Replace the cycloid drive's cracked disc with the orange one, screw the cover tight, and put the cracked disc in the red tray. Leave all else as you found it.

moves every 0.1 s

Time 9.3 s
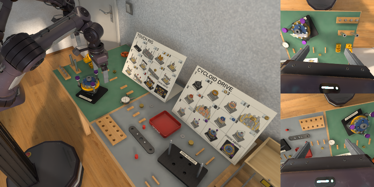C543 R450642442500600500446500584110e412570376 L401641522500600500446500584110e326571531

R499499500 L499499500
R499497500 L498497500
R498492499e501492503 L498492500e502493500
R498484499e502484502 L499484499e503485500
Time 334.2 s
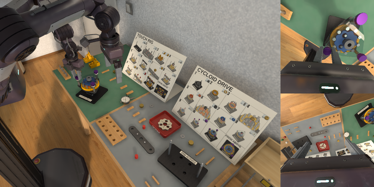C543 R471615410500600500455500589110e426543349 L403680485500600500593500463025e358575532

L497498498500559501500e504489494
L497498498500559501500
L497498498500559501500
L496498498500559501500e502499499
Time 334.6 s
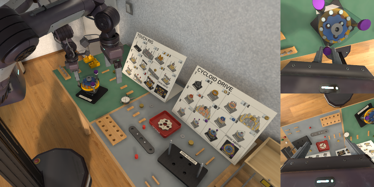C543 R471615410500600500455500589110e426543348 L404681485500600500518500402025e359571530

L496498499500559501500
L496498499500559501500e501501500
L496498499500559501500e501503501
L496498500500559501500
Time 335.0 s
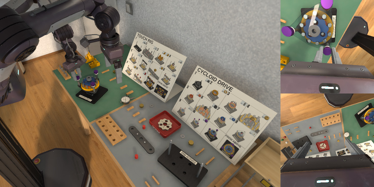C543 R471615410500600500455500589110e426543348 L403681484500600500443500418025e359572530

L496498500500558500500e501501499
L496498500500558500500e500501500
L496498500500559500500e502498497
L497498500500559500500e501500499
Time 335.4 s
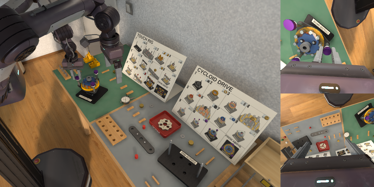C543 R471615410500600500455500589110e426543348 L403681484500600500400500504025e359571530

L497498501500555500515
L497498501500534500506
L498498501501512500500
hold
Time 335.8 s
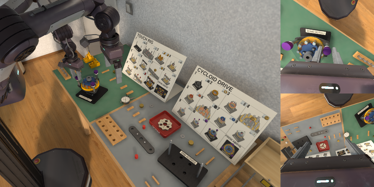C543 R470615409500600500455500589110e426543349 L403680484500600500411500545031e359571529

hold
hold
hold
L499500499
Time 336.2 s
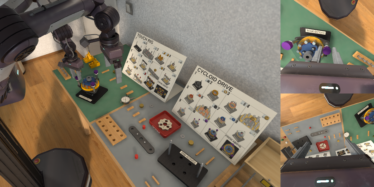C543 R470615410500600500455500589110e426543349 L403680484500600500410500544031e359571529

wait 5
L499500500
hold
hold
hold
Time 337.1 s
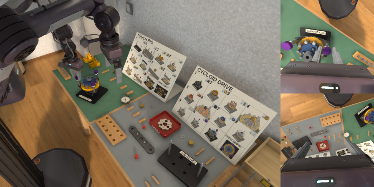C543 R470615410500600500455500589110e426543349 L403680484500600500410500544031e360571529

L499500500500475500500
L499500500500450500500
L499499500500442500500
L500499500500441500500
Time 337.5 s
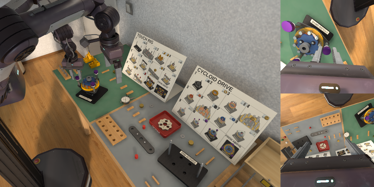C543 R470615410500600500455500589110e426543349 L403680484499600500401499486031e359574531

L499500500500441500500
L499500500500441500500e499508503
L499499500501442500500
L499499500501442500500
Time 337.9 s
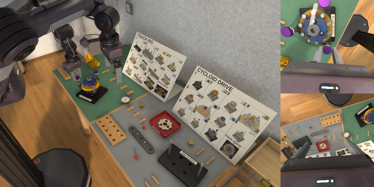C543 R470614410500600500455500589110e426543349 L403680484499600500449500414031e358578533

L499500500500441499500
L499500500500441499500e499509502
L499499500500441500500
L499499500500442500500
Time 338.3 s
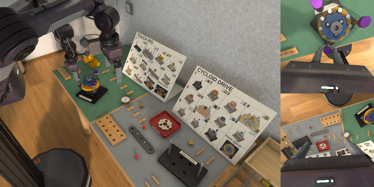C543 R470614410500600500455500589110e426543349 L403681485500600500536500407031e357583534

L499499499501442500500e501506501
L498500499501442500500e503501499
L499499499500442500500e502495498
L499499500500441500500
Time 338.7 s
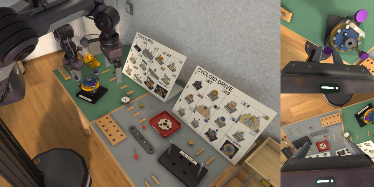C543 R470615410500600500455500589110e426543349 L403681485500600500595500469031e357583535

L499499500500441500500e500506501
L499500500500441500500e502498499
L499500500500441500500e502495498
L499499499500441500500
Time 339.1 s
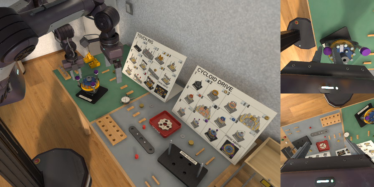C543 R470615410500600500455500589110e426543349 L403681485500600500584500555031e357583535

L498499499500442500500e500506501
L499500499500442500500e503496498
L499500500500441500500
L499499499500445500469e501504500
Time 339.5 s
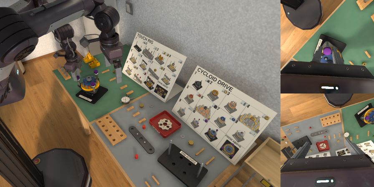C543 R470614410500600500455500589110e426543349 L403680485500600500509500600031e357584535

L498500499500466500500
L499499500500489500500
L499499500
hold
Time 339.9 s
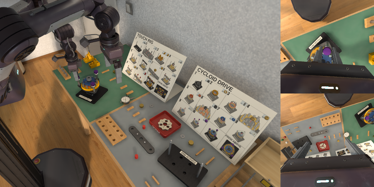C543 R470615410500600500455500589110e426543349 L403680484500600500479500598025e356585535

hold
hold
hold
L499500500500525500500
L499500500500549500500e503492497
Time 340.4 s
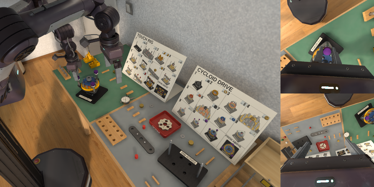C543 R470615410500600500455500589110e426543349 L403680484500600500494500600024e357584535

L499500500500558500500
L499500500500559500500
L499500499500559500500e503491497
L499500499500559500500
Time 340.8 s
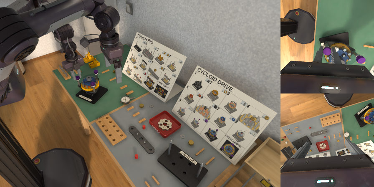C543 R470615410500600500455500589110e426543349 L403681485500600500581500559024e357580534

L499500499500559500500
L498500499500559500500e502492497
L498500498500558500500
L498500498500558500500e503491496
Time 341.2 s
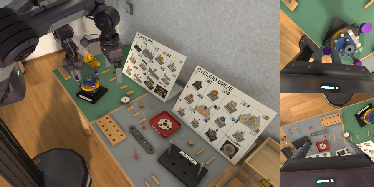C543 R471615410500600500455500589110e426543349 L403681485500600501599500485024e358577532

L498500498499559500500
L497500498499559501500e503491496
L497500498500559501500
L497500499500559500500
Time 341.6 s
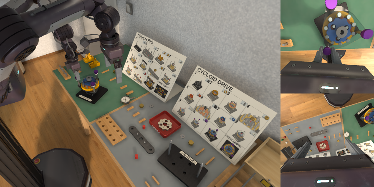C543 R471615410500600500455500589110e426543349 L404681485500600500539500408024e359572530

L496500499500559501500e501501500
L496500499500559501500e502500499
L496500499500558501500e502502500
L496500500500559501500e501502501
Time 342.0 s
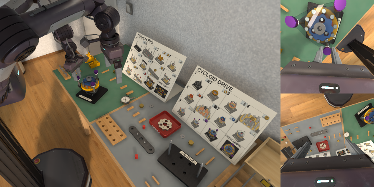C543 R471615409500600500455500589110e426543349 L404681484500600500464500407024e359572530

L496500500500559501500e502497498
L496500500500559501500e501502501
L496500500500560500500
L497500500500561500500
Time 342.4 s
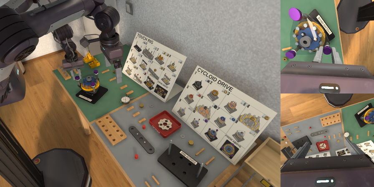C543 R470615410500600500455500589110e426543349 L403681485500600500402500481025e359572530

L497500499500560501500e502501499
L497500498500556501500
L497500499500536500500
hold
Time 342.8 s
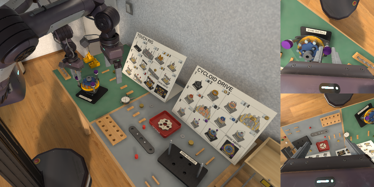C543 R470615409500600500455500589110e426544349 L403681484500600500409500542025e359571530

L497500500500503501500
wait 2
L497500500500501500514
L497500500500501500509
hold
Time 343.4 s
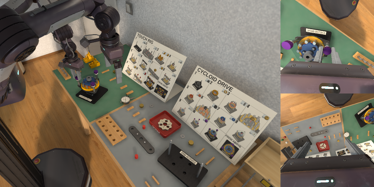C543 R471615409500600500455500589110e426544349 L403681484500600500410500543024e359571530

hold
hold
L499499500
hold
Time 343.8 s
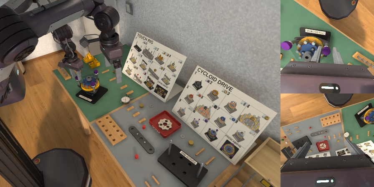C543 R470614410500600500455500589110e426544349 L402681485500600500410500544033e359572530

hold
hold
L499488499
L499475499500500500540
L499464500500500500540
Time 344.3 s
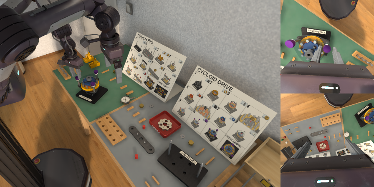C543 R471615410500600500455500589110e426544349 L403676484500600500410500544033e357569530

L499459500500500500540
L499463500500500500540
L499472499500500500540
L499484499500500500540
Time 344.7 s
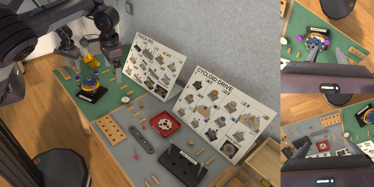C543 R470614410500600500455500589110e426544349 L403660484500600500410501544060e350562530

L499495500501500501540
L499499500500500501537
L499500500500500500500
L499500500
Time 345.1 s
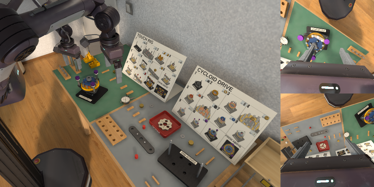C543 R471615410500600500455500589110e426544349 L403659484499600500410500544079e350562529

hold
hold
hold
hold
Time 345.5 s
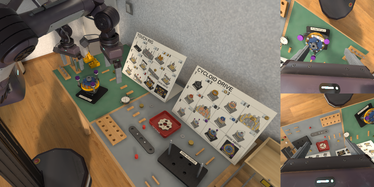C543 R470614410500600500455500589110e426544349 L403659484500600500410500544110e350562529

hold
hold
hold
hold
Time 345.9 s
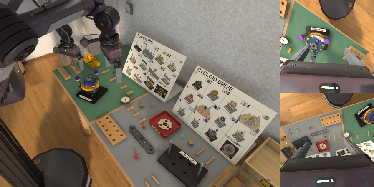C543 R470615410500600500455500589110e426544349 L403659484500600500410500544110e350562529

hold
hold
hold
hold
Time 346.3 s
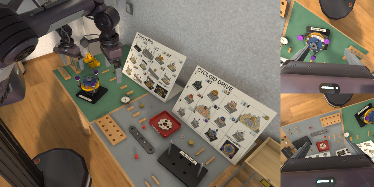C543 R470615410500600500455500589110e426544349 L403659484500600500410500544110e350562529

done
